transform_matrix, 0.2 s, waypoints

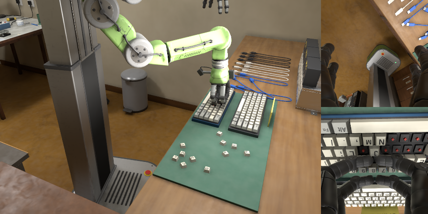R 489 8 846, 14 -3 -99, 23 97 0, 3, tips 18 -9 130, 18 9 130, -18 9 131, -18 -9 130. L 425 476 1115, 0 0 -100, 56 -83 0, 126, tips 18 74 147, 18 -74 147, -18 -74 147, -18 74 147. Base. Camera 429 -938 1378, -17 84 -52, 98 20 0
right matrix: -0.963 0.231 0.140 0.489 0.229 0.973 -0.032 0.008 -0.144 0.001 -0.990 0.846; gripper: 0.003; thumb: 0.018 -0.009 0.130; index: 0.018 0.009 0.130; middle: -0.018 0.009 0.131; ring: -0.018 -0.009 0.130
left matrix: 0.825 0.565 0.002 0.425 0.565 -0.825 0.000 0.476 0.002 0.001 -1.000 1.115; gripper: 0.126; thumb: 0.018 0.074 0.147; index: 0.018 -0.074 0.147; middle: -0.018 -0.074 0.147; ring: -0.018 0.074 0.147
base: 0.000 0.000 0.000

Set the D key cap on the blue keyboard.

right matrix: -0.963 0.231 0.141 0.489 0.229 0.973 -0.032 0.008 -0.144 0.001 -0.990 0.847; index: 0.018 0.010 0.130
left matrix: 0.825 0.565 0.002 0.424 0.565 -0.825 0.000 0.476 0.002 0.001 -1.000 1.116
